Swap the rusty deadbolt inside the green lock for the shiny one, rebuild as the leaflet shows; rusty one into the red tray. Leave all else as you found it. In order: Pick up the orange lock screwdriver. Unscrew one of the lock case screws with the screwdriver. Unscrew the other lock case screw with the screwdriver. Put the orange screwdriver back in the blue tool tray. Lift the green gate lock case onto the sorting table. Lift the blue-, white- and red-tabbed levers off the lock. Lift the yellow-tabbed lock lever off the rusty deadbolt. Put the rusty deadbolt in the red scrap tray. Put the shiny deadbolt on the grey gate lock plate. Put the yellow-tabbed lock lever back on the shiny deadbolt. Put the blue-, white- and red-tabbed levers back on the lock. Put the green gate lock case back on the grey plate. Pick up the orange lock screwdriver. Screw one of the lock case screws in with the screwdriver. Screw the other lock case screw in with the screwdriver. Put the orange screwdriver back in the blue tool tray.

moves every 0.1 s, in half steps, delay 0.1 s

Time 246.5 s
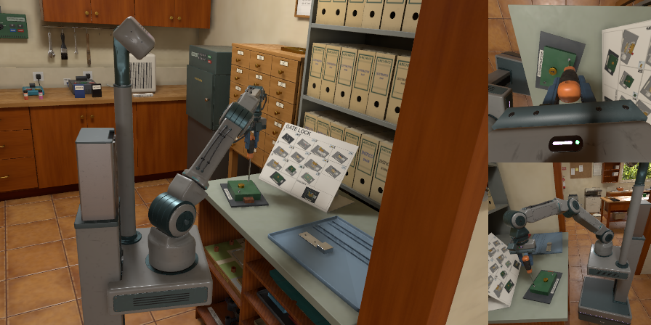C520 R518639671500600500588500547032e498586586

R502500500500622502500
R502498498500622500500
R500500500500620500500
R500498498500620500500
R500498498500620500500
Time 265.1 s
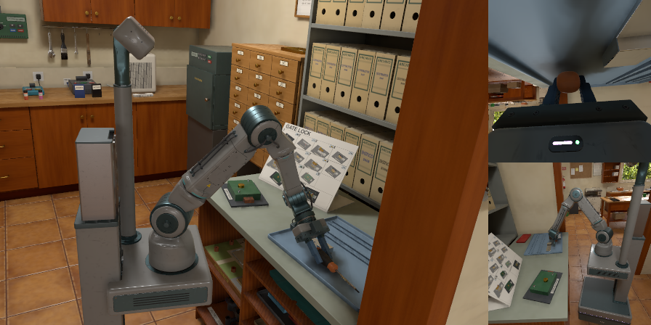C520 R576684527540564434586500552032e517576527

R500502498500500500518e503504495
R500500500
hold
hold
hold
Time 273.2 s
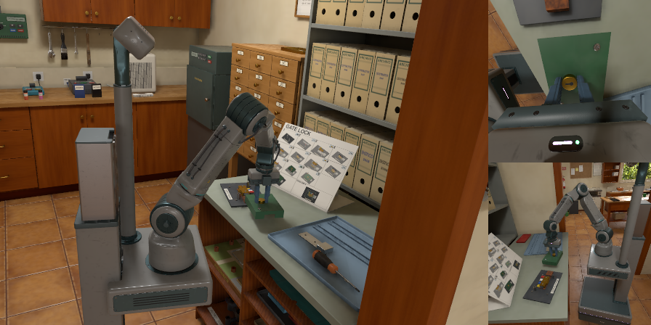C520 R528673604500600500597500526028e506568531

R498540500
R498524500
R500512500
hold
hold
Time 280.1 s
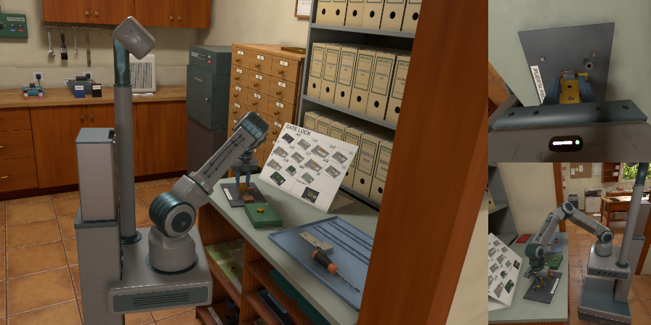C520 R510680662500600500597500526032e512592580

R537482502
R563494503e522522498
R586498506e531534501
R603498507
R603500507500500498500
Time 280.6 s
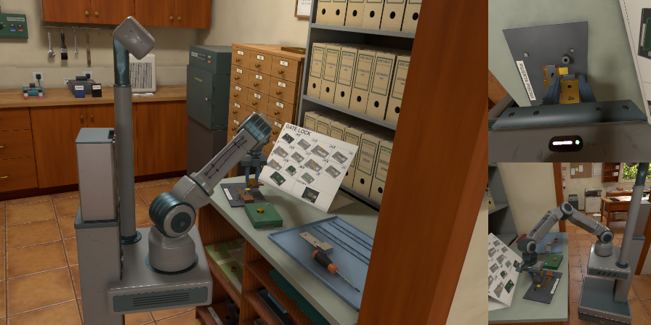C520 R523675663499600500597501526032e515595579

R584506504
R559514502
R531530503
R512546500
R502548500
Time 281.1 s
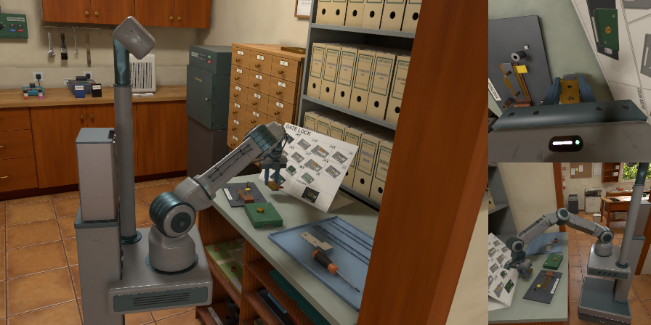C520 R542679664500600500597500526032e520604581

R500538498
R498524500
R500514500
hold
hold
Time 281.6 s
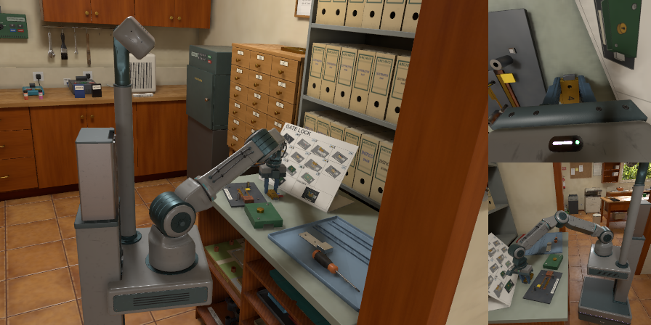C520 R543689664500600500597500526032e521607583

R500500498
hold
R500502498500500500510
R500502498500500500507
hold
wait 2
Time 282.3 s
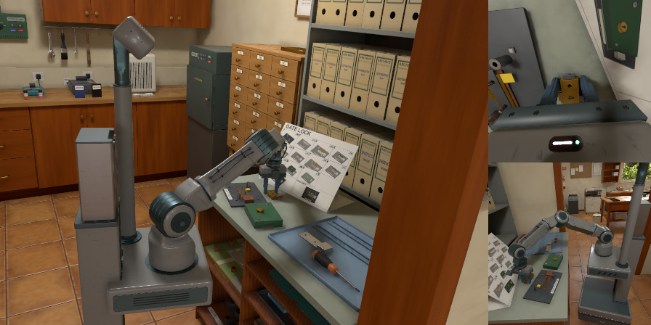C520 R543689664500600500597500526039e521607582

hold
R500490500
R500474500
R498450500e497486492
R494436499500500500522
R477444498
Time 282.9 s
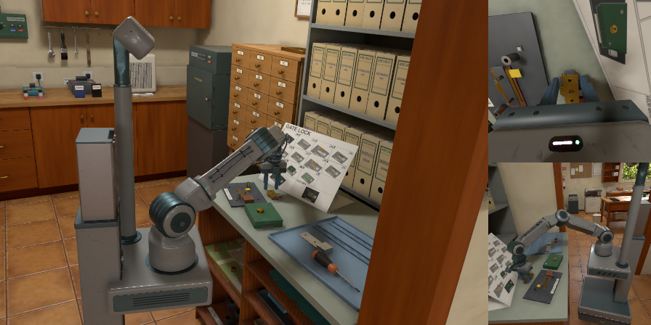C520 R542681664500600500597500526039e521606582

R453460498
R424480497
R404494494
R402500495
R414500494
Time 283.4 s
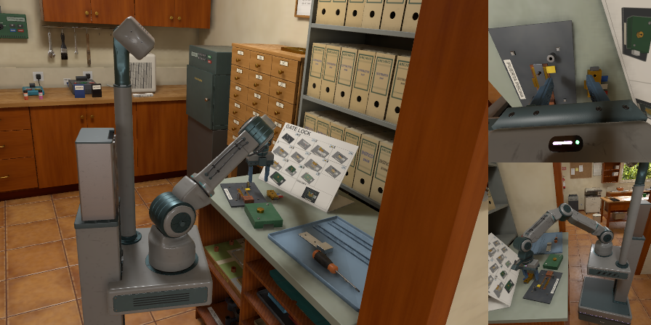C520 R525675663500600500597500526061e516596579

R438500496
R461498497
R484500499
hold
hold
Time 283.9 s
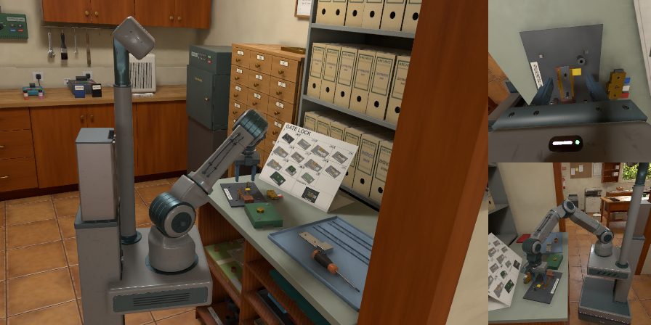C520 R513675662500600500597500526061e511590579

hold
R500512500e510510500
R500526500
R500538500
R500538500500500500493
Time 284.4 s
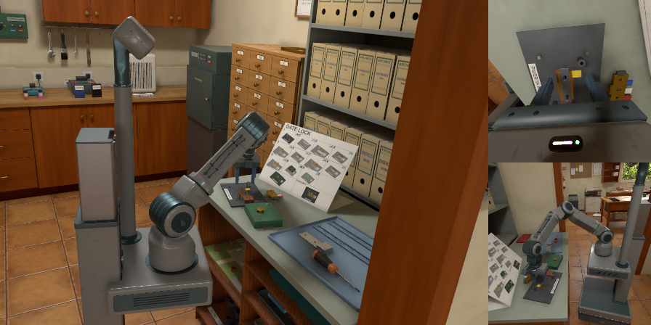C520 R513678662500600500597500525061e512592579

R500530498
R500520498
R500512500
R500510500
R500506500
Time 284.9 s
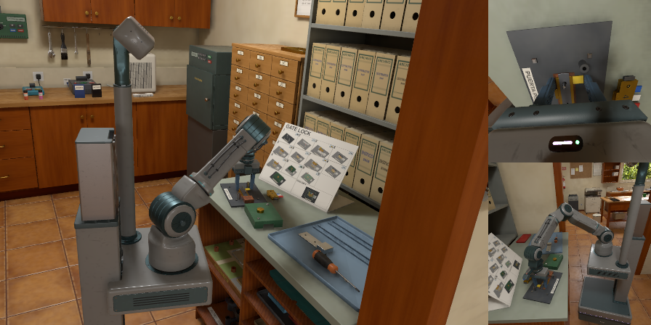C520 R513685662500600500597500525054e513595581

hold
R500500500500500500492
hold
hold
hold
R500500500500500500492
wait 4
R500502500
hold
hold
R500492500500500500490
R500482500
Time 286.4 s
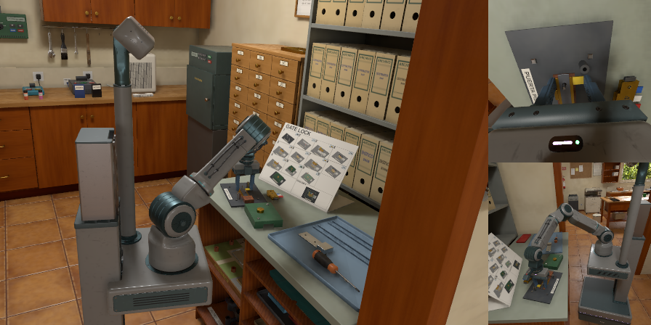C520 R513685662500600500597500525052e513595581

R500468500
R502462500
R508464497
R517470491
R535482480
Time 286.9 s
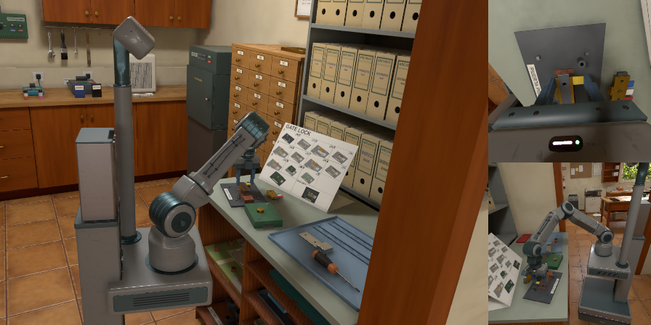C520 R513678662500600500597500525052e512592579

R555494468
R577500454
R594500445e538504451
R604498442
R606500441
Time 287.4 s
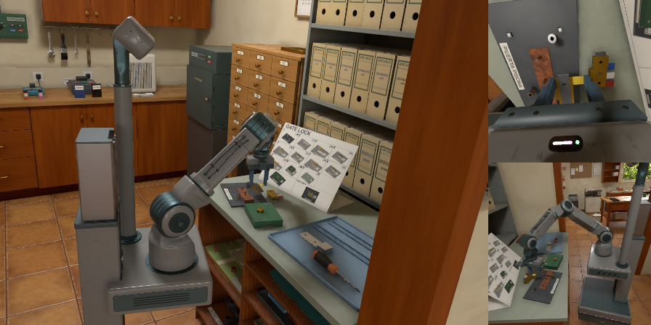C520 R530676653500600500597500525052e518591570

R598500445
R587500451
R565508463
R542518474
R522536488
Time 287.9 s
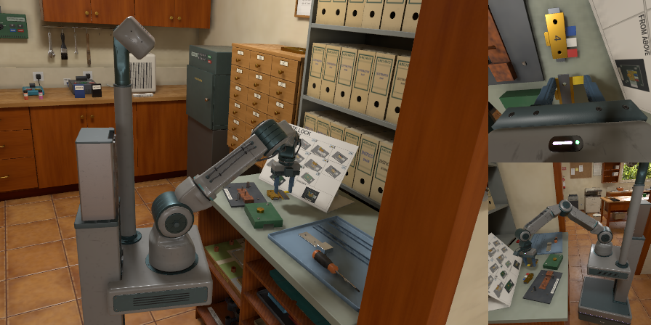C520 R554676640500600500597500526052e526594561

R508548497
R500546500
R498536500
R500524498
R500514500
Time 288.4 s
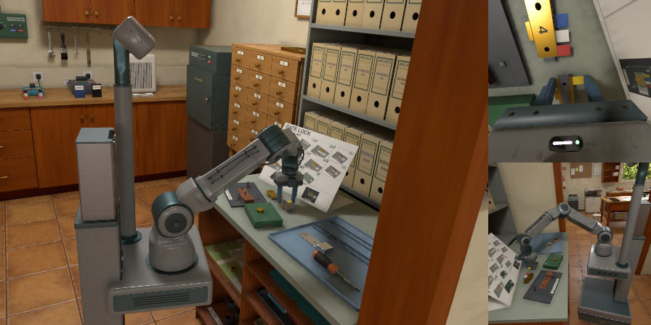C520 R557687638500600500597500526052e528598561

R500506500
hold
hold
R500500500
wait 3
R500500500500500500510
R500500500500500500508
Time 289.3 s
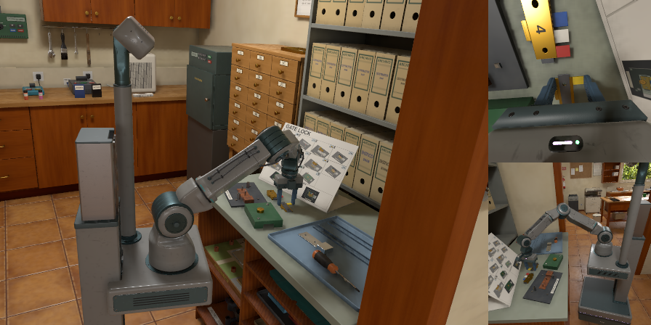C520 R557689638500600500597500525052e529599562

hold
hold
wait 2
R500490500
R500474500
R498448500
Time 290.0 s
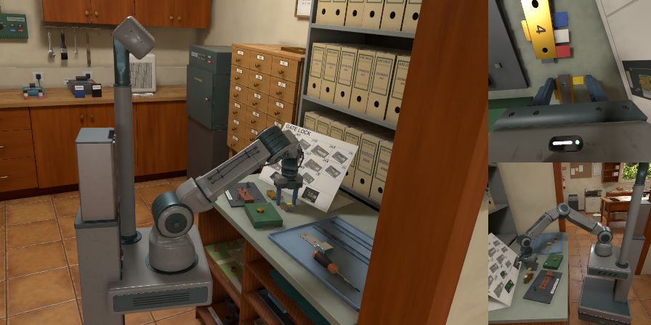C520 R557688638500600500597500526060e529598562

R496432499502496502490
R486440500507484505500
R474462500512470508500
R460482501516454511500
R450492503521442515500
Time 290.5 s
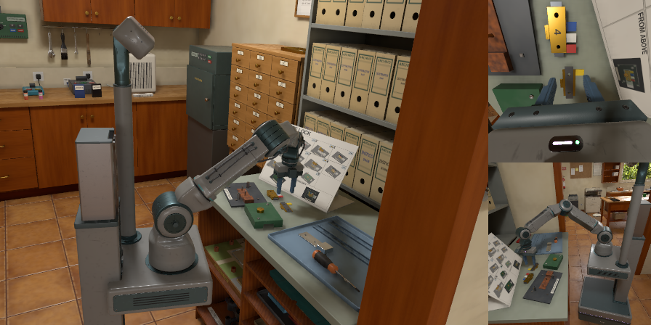C520 R554675638497600504593502536050e526593557

R444498504521438517500e531526456
R441500502521438519500
R441498500520438521500
R443498498518436523500
R440500496512436524500
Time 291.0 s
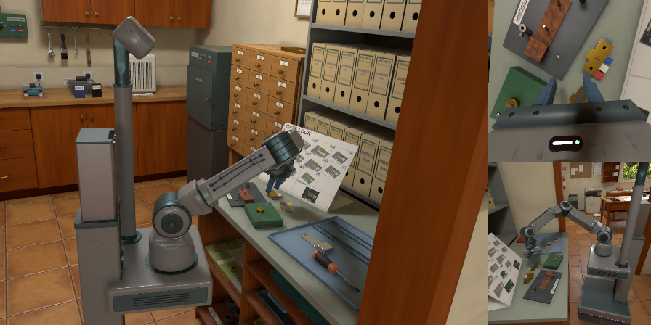C520 R539673639475596515559503581050e534599547

R440498494509438527500
R440496494507438527500
R444498491505438528500
R448498493502442526500
R454496494502450524500
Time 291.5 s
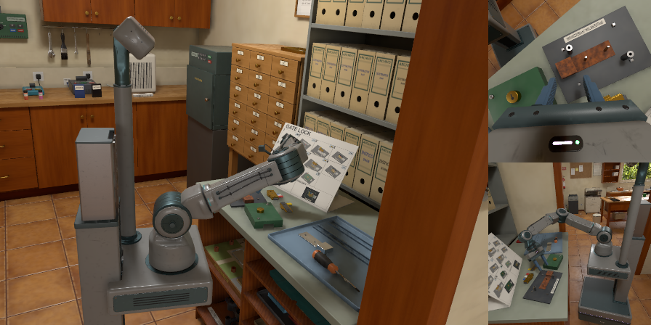C520 R524673637448585500504503600050e540613552

R468496493503464516500e505536530
R481500495502478510500e503524518
R491500497501490506500
hold
hold
